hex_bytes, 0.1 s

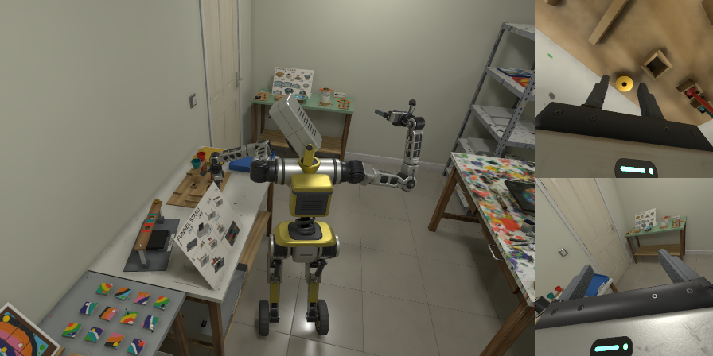R 641 604 1568, -36 9 93, 93 14 34, 110. L -272 1115 1559, 0 100 0, -35 0 94, 49. Base. Camera 1929, 2 55 83, 100 -3 0

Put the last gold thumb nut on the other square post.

8008008008008008000007FE8038178008008008E3800800800
